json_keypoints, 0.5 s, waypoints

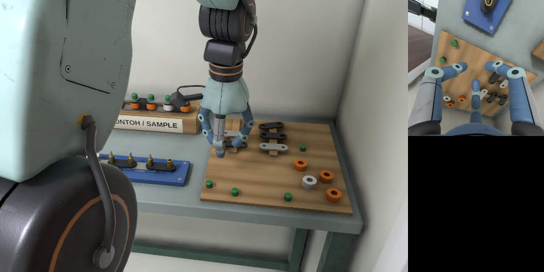R 392 -104 920, 0 1 -100, 100 -9 0, 38, tips 0 -27 146, 23 14 146, -23 13 146. Base. Camera -169 -153 1326, 81 13 -57, 15 -99 -1
{"arm": {"points": [391.8, -104.8, 1040.0, 362.8, -101.0, 920.1, 420.4, -106.0, 919.9], "thumb": [0.0, -26.8, 146.4], "index": [23.4, 13.9, 146.4], "middle": [-23.1, 13.1, 146.2]}, "base": [0.0, 0.0, 0.000]}

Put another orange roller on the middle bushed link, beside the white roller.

{"arm": {"points": [407.5, -240.3, 1021.7, 378.9, -236.7, 901.6, 436.2, -244.0, 901.7], "thumb": [0.0, -26.3, 146.4], "index": [23.9, 14.1, 146.3], "middle": [-23.3, 12.7, 146.1]}, "base": [0.0, 0.1, 0.000]}
